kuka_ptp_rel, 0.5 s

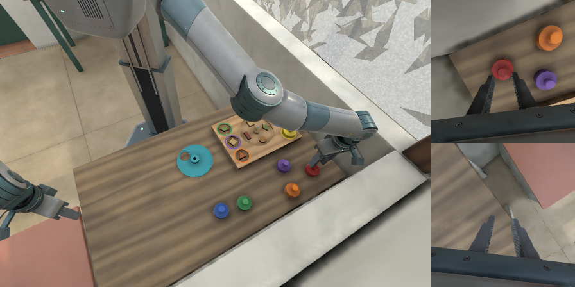R joints 75 0 -100 62 -99 75 -113, 656 74 99, 0 0 -100, -5 -100 0, 38. L joints 66 46 119 57 98 72 100, 250 883 69, -1 0 -100, 47 -88 0, 39. Torso joints 892. Base. Camera 681 547 804, -49 -9 -87, -23 97 3

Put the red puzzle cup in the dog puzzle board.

R: PTP_REL {A1 -0.01, A2 -0.05, A3 0.00, A4 -0.08, A5 0.01, A6 0.01, A7 -0.03}
L: PTP_REL {A1 -0.36, A2 0.57, A3 0.31, A4 -1.27, A5 -0.31, A6 0.31, A7 1.23}
